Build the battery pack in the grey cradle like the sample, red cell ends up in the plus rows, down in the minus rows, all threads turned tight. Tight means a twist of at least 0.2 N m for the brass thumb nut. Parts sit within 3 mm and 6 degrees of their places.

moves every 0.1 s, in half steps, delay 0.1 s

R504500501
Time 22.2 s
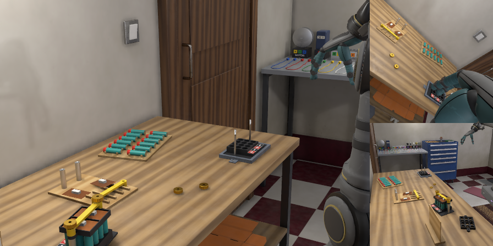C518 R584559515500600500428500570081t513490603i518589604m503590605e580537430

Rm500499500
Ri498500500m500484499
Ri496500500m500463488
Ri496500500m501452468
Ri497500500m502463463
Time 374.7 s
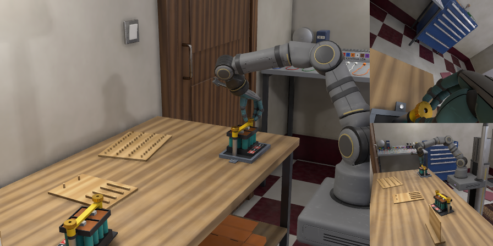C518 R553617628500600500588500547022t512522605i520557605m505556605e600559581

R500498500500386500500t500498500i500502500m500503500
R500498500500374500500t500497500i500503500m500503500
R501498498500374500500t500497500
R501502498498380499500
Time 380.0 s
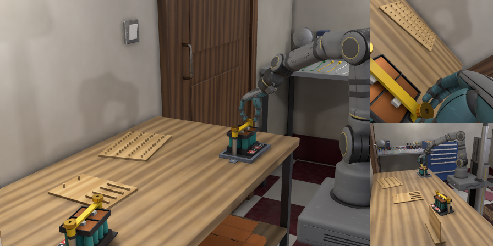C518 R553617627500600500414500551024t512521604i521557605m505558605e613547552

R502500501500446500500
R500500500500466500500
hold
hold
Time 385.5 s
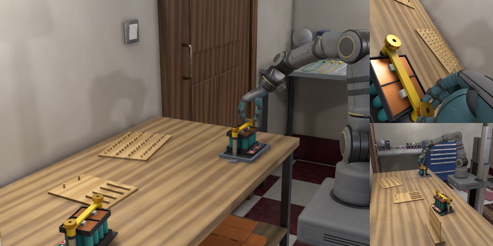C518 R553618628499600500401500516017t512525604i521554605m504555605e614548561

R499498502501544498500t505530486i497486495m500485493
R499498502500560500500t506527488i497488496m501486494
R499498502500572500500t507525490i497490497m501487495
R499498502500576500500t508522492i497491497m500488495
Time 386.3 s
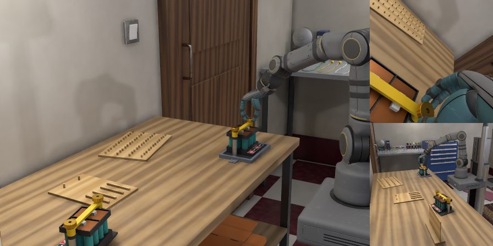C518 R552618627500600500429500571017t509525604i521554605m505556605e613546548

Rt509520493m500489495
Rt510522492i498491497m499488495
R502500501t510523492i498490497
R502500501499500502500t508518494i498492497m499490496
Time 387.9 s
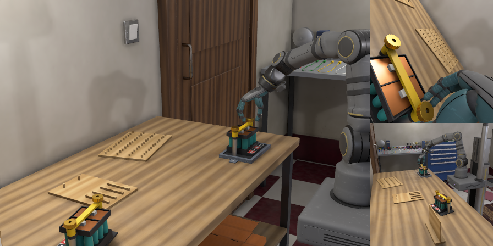C518 R553618628500600500401500516031t511517604i520561605m506561605e614548560

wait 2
Rt500502500i500496500m500497500
Rt500504500i500494500m500495500
Ri500494500m500495500
Rt500504501i500495500m500495500
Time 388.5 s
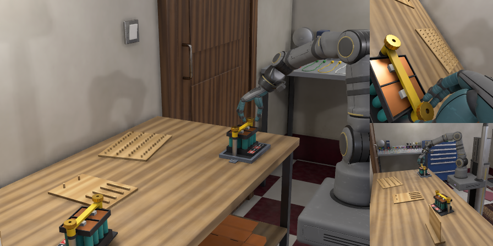C518 R553618628500600500401500516027t513519604i520558606m506559605e614548560

Rt500503501i500498500m500498500
Rt500499500i500497499
Rt501512496i499492497m499493497
Rt502524490i498486495m499487494
R502500501500502500500t503530487i498484494m499485493
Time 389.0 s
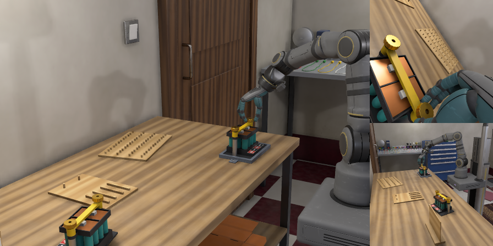C518 R552618628500600500401500516019t513522604i520554605m506555605e614548560

R500498503500512500500t503531486i497483494m499484493
R500498503500526500500t501523491i498487496m499487495
R500498503500544500500t501521492i498488496m499488495
R500498503500560500500t501523491m500487494
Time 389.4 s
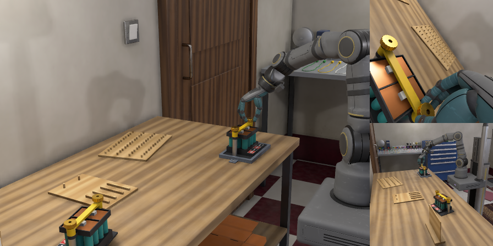C518 R552618627500600500402500522017t514524604i520552605m505555605e614548559

R500498503500572500500
R502498504500576500500t502521492i497490496m500487494
R502498504500568500500t504519494i497491497m499488496
R502498507500556500500t507517495i498493498m498488496
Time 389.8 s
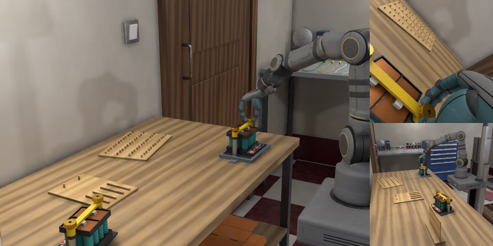C518 R552618627500600500421500561017t508525603i520551605m507557605e613547551

R505498507500534500500t509517495m498487495
Rt509516495m498489495
R503500503501506498500t509515496i498493498m499490496
Rt509514496m499491496
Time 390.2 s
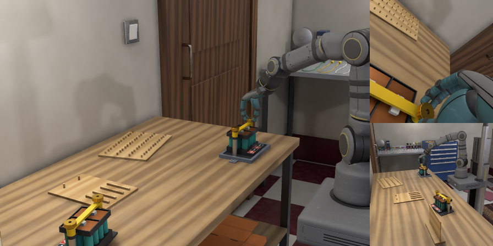C518 R552618627500600500434500575017t508524604i521552605m505556605e613546548

hold
R503500503500502500500t509515495
Rt508517495i497492497m500490496
Rt503519493i498491496m500488495
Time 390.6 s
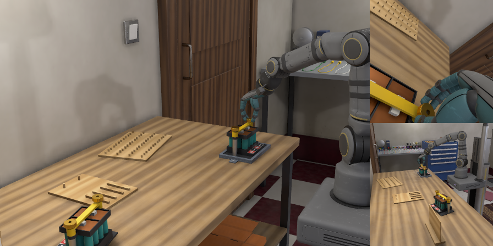C518 R552618627500600500434500575017t515524604i521552605m505556605e613546548

Rt501514496i498493498m500491497
Rt500505499i500498500m499497499
Rt499499500i500501500m499500500
Rt500498500i500501500m500501500
Rt500498500i500502500m500502500
Rt500498500i500502500m500502500
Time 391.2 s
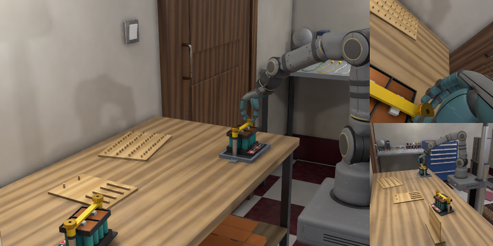C518 R552618627500600500434500575020t515523604i521554606m505557605e613546548

Rt499495500i499506500m500505500
Rt498495500i499507499m500503500
Rt498497500i499506499
Ri499502500
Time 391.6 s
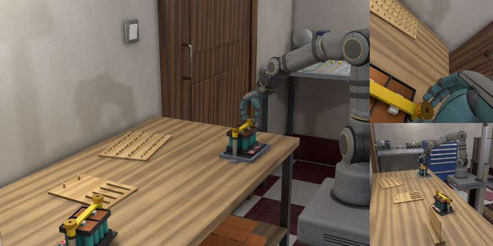C518 R553618628500600500435500576030t514518604i520560605m505561605e613546548

R499496502
R498480499500498500500
R497460497500492500500
R492444488500474500500
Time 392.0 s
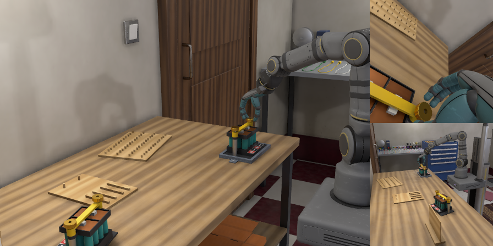C518 R553616628500600500434500575031t513518604i520561605m505561605e613546548

R487438481500456500500
R481440473500442500500
R480446472500434500500
R478456470499432502500
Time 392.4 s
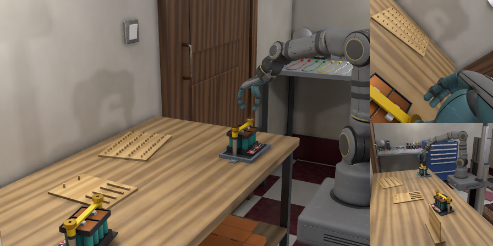C518 R551607625500600500420500560031t513518604i520561605m505561605e614546546

R481464470499430502500
R481476470500432500500
R481486470500432500500
R480494469500432500500
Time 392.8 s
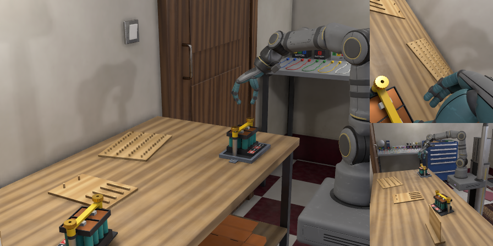C518 R547599618500600501402500517031t513518604i520561605m505561605e614546549

R478498470498432499500
R480500469498432499500
R481504470498432499500e494510553
R481508470500432500500
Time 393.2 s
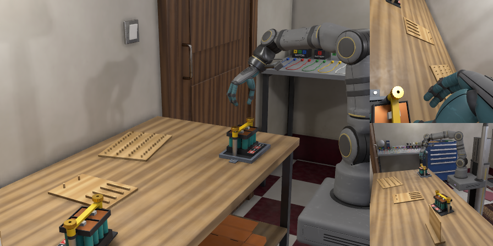C518 R543599613500600500403500476031t513518604i520561605m505561605e612547557

R480512472499432502500
R480518469499432502500
R480522469500432500500
R481524470500434500500
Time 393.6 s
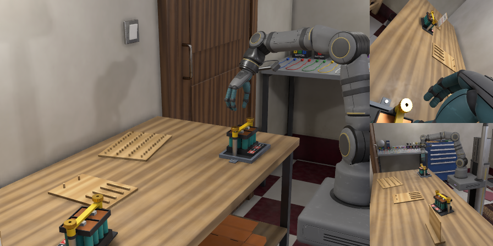C518 R540601608500600500418500443031t513518604i520561605m505561605e610550566

R481526473500438500500
R486534480500452500500
R492540488500470500500
R497532495
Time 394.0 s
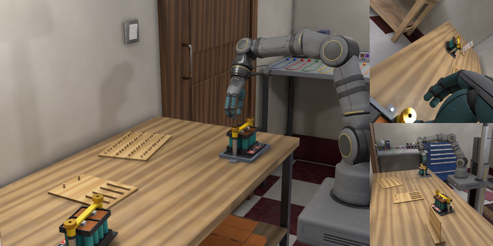C518 R537607603500600500447500415031t513518604i520561605m505561605e606554574

hold
hold
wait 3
R500502500500490500500
R500506500500478500500
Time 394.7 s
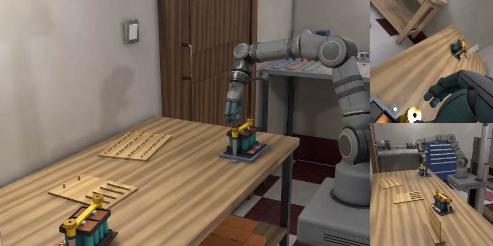C518 R537610602500600500450500414031t513518604i520561605m505561605e606554575

R498512499500462500500
R498516499500452500500
R500518500500444500500
R500520500500440500500
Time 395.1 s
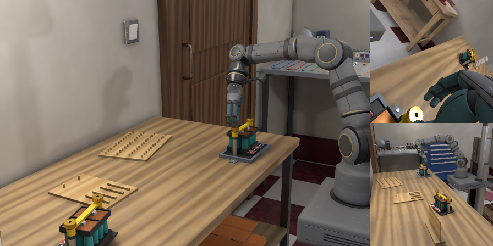C518 R537611602500600500467500406031t513518604i520561605m505561605e603557579

R500520500500440500500
R500518500500444500500
R500514500501456498500
R500512500500468497500
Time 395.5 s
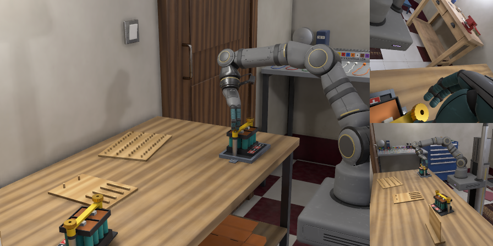C518 R537615602499600500498500400031t513518604i520561605m505561605e598563584

R500506500500482500500
R499502502500492500500
hold
hold
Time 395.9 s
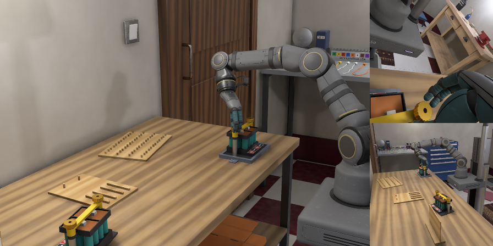C518 R537616602500600500517500401031t513518604i520561605m505561605e595565585

hold
Rt499504501i500495500m500495500
hold
Ri500494500m500495500
Rt500501500i500499500m500499500
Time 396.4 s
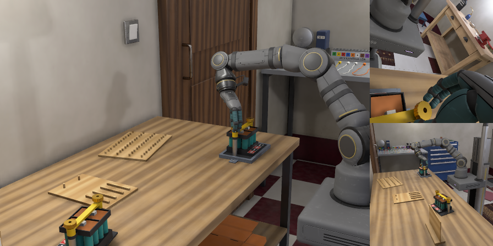C518 R537616602500600500517500401025t513520605i520558606m505558606e595565585

Rt500506498i500497499m500497499
Rt501511497i500495498m500495498
Rt501514496i499493498m500494497
Rm500495498
R501500498500508500500
R501500498500526500500t501510498m500497500
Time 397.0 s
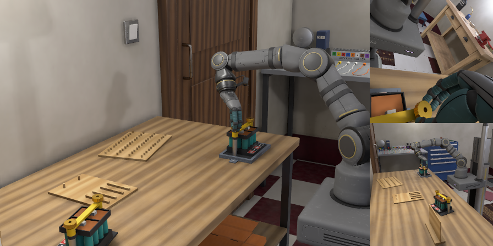C518 R537616602500600500516500401019t513523604i520556605m505554604e595565585

R501498498500552500500t501508498i500495499m500498500
R500498500500580500500t502509498
R500498500500602500500i500496499m500498499
R500498500499620502500t503511498m500497499
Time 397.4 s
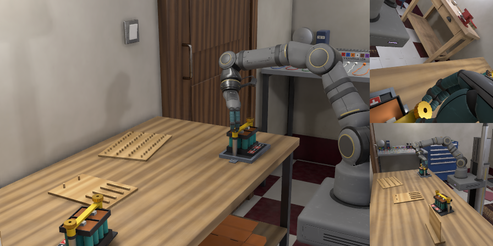C518 R537616602500600500483501401019t511522604i520555605m505554605e599561583

R501498498499628502500t503512497i499495499
R501498498499634502500t504514496m500496498
R501498498500634500500
R500498500500634500500i499494498
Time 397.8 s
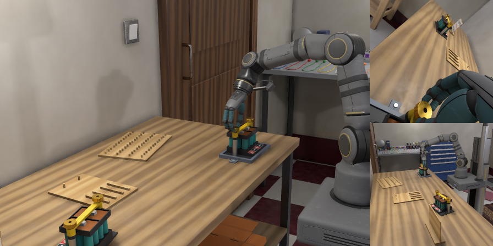C518 R537616602500600500420500441019t511523604i520555605m505553604e608551569

R500498500500632500500t504512497
R498498499500632500500
R498498499502628501500
R498498499502620501500e495506400
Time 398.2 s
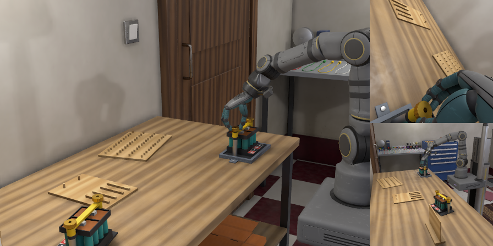C518 R537617602501600499401501516018t511523604i520555605m505553604e613546548

R497496497502614501500t505513497
R496496499502612501500e441528395
R494496498502618501500
R496498499500626500500
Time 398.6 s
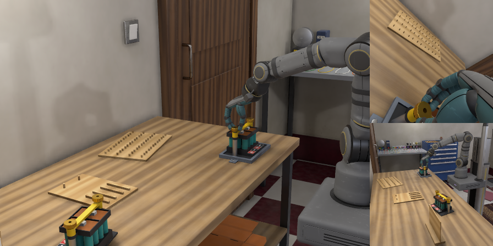C518 R537616602500600500435500576019t511523604i520555605m505553604e609548531

R496500499500630500500e359600400
R494500500501632498500
R494500500501634498500
R494500500501634498500
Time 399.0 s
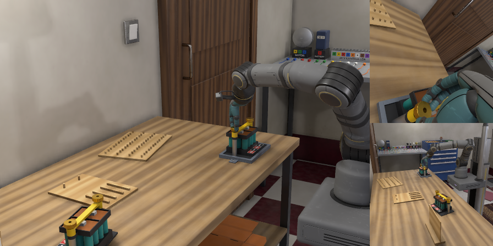C518 R537616602500600500507500600019t512523604i520555605m505554604e588563513

R497500500500632500500
R497502500500628500500t506512496
R499500502498614499500
R497500503498594499500
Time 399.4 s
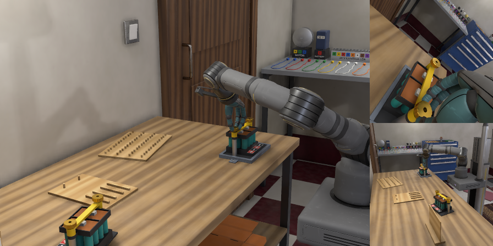C518 R537616602499600500569500572018t512523604i520555605m505554604e568578518

R499500504498564499500
R499500504500536500500
hold
hold
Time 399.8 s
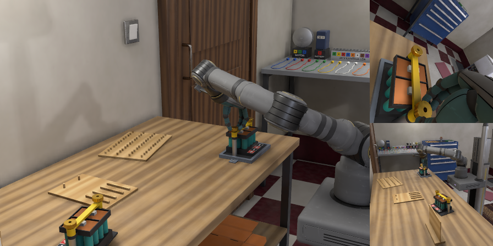C518 R537616602500600500594500534019t513523604i520555605m505554604e561583529

hold
R500500506500482500500t504510498i499495499m500497499
R500500506500462500500t501503500i500498500m500499500
R500500506500430500500t500499500i500501500m500501500
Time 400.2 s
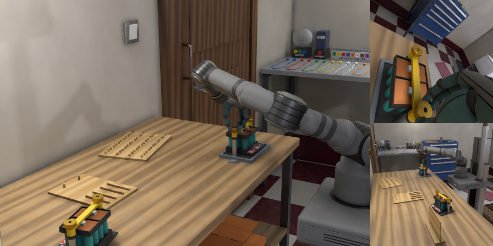C518 R537617602500600501593500538019t513523604i520555605m505554604e561583529

R499500504498406499500t500499500i500502500m500501500
R500498503498386499500t500499500i500503500m500502500
R500498500500376500500t500498500i500503500m500502500
R502498501500370500500t500497500i500503500m500503500
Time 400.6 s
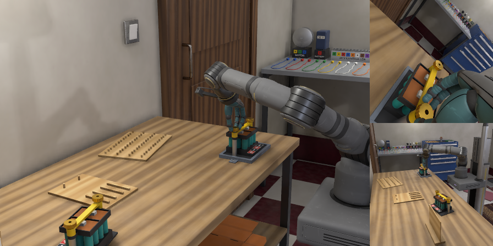C518 R537617602500600500565500576023t513521604i520557605m505556605e569577518

R502498501502368501500
R500498503503368500500i500502500m500503500
R499498502502368501500
R499500502503370500500e636408600
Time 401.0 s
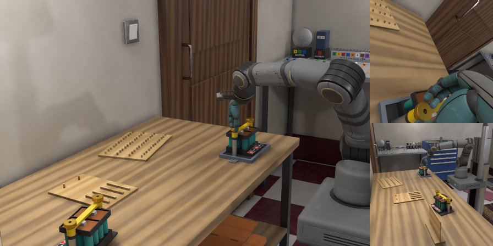C518 R537616602500600500482500598029t513518604i520560605m505559605e589561514

R500502503500374500500m500501500
R500506503501382498500
R500506503501388498500
R499504504501386498500
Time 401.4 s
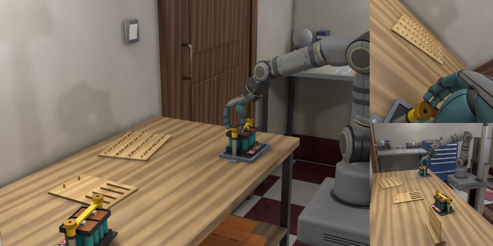C518 R537616602500600500425500566030t513518604i520560605m505561605e611547533

R499500504500378500500
R499498504500372500500
R500498503500368503500
R500498503500368503500e475524619
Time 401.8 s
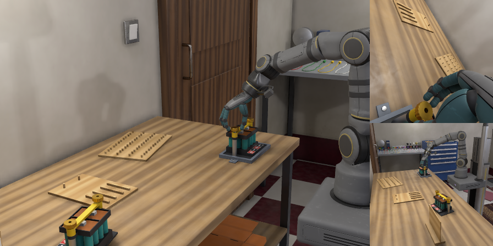C518 R537617602501600500400501491030t513518604i520560605m505561605e612546549

R500500503500368500500
R500500503500368500500
R500500500500368500500
R500500500500372500500
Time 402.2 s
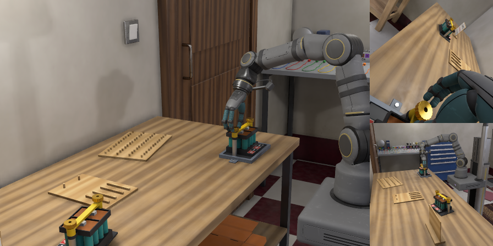C518 R537616602500600500430500429030t513518604i520560605m505561605e607552570

R500500500500378500500
R502500501500398500500
R500500500498420499500
R500500500498454499500
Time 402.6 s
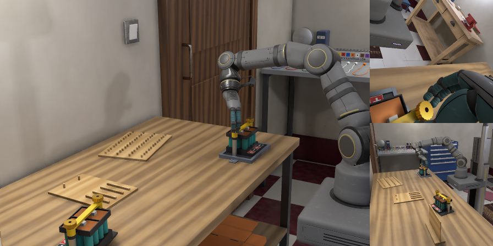C518 R537617602500600500496500400030t513518604i520561605m505561605e598562583

hold
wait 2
Rt500503500i500498500m500498500
Rt500505500i500495500m500496500
Rt500505500
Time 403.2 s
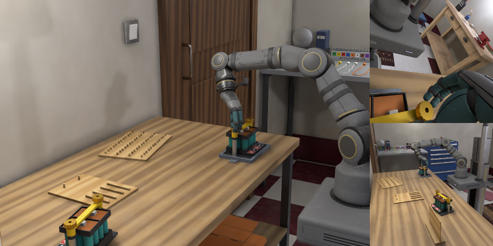C518 R537617602500600499517499401030t513518604i520560605m505560605e594565585

Rt500505500i500495500m500496500
Rt500501500i499500500m500501500
Rt500505498i499498499m500499499
Rt501510497i499496498m500496498
Ri499495499
R500498500500502500500t500506498i500496499m500497499
R500498500500516500500t500507499
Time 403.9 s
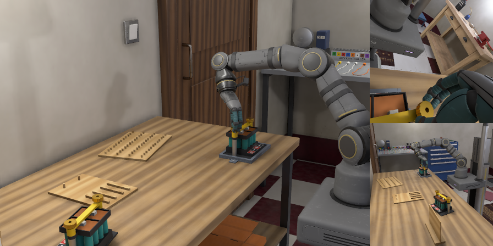C518 R537617602500600500516500401020t513524604i520556605m505557604e594565585

R502498501502536501500i500495499
R502498501500568500500t500508498m500497499
R500498500500594500500
R500498500500614500500t502509498i499495499m500495499
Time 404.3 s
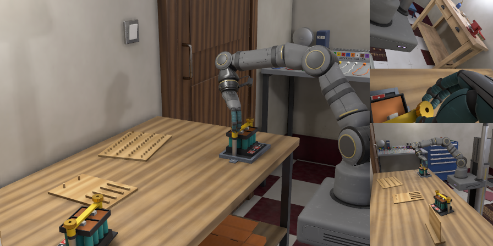C518 R537617602500600500498500400019t512524604i521556605m505557604e597562583

R500498500500626500500
R500498500500632500500
R499498502500634500500
R499498502500632500500t502511497i498494499
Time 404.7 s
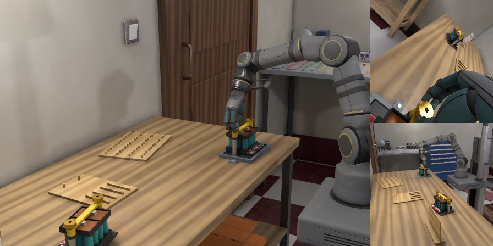C518 R537617602500600500432500427019t512524604i521555605m505556604e607552571

R499498502502632501500t502513497
R500500503502632501500t502513496m500496499
R500500503502630501500i499494498
R499498502500620500500i499493498e505502406
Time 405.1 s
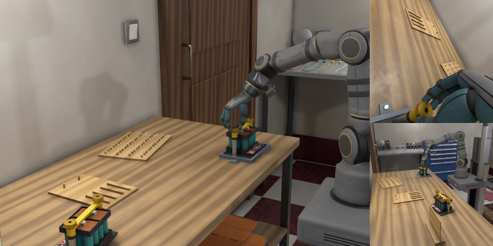C518 R537617602501600500400501499019t513524604i520555606m505555604e612546550

R497498503500612503500
R497498503499608502500
R497496503500610503500e439528406
R497496503500618500500
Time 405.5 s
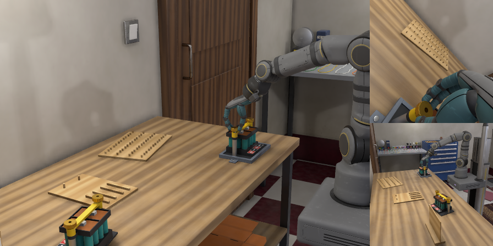C518 R537617602500600500423500563019t513524604i520555605m505555605e612547534

R497498503500626500500
R497500503500632500500
R499500502500636500500e358604447
R499500502500636500500
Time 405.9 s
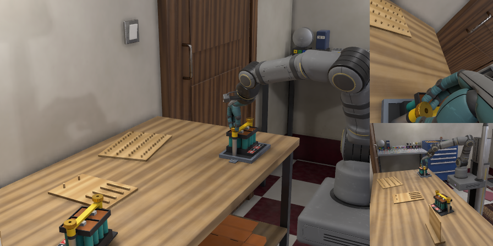C518 R537616602500600500485500599019t512524604i520555605m505555605e593558517

R499500502499634502500
R499498502499630502500
R499498502499624502500
R500498500499606502500
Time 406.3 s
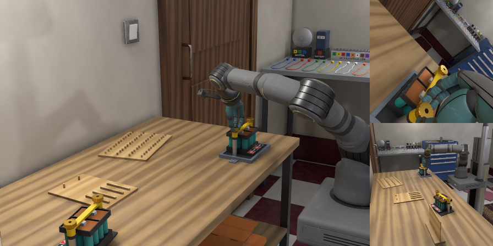C518 R537617602500600501553499585019t512523604i520554605m505555605e571574518

R500498500499582502500t504513496i499495498
R500496500499550502500
R500496500
hold
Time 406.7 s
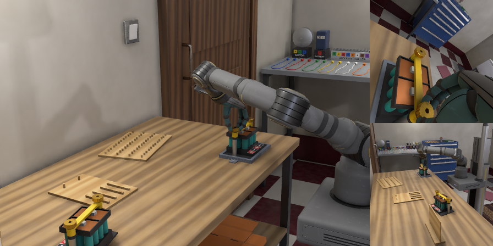C518 R537617602501600501592499539019t512523604i520554605m505555605e562581529

hold
R500496500499482502500t503510498i499496499m500497499
R501498498499460502500t501503500i500499500m500499500
R500496497499428502500t500499500i500501500m500501500
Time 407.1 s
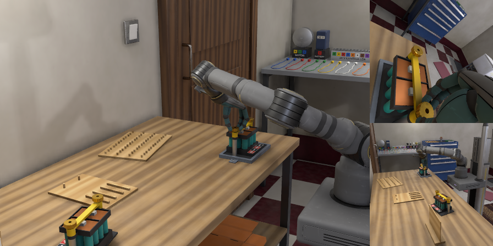C518 R537617602501600501594499535019t512523604i520554605m505555604e562581530

R500496497499404502500t499499500i500501500m500502500
R498498499499384502500t499499500i500502500m500503500
R500498500499374502500t499498500i500502500m500503500
R500498500500368500500t500497500i500503500m500503500
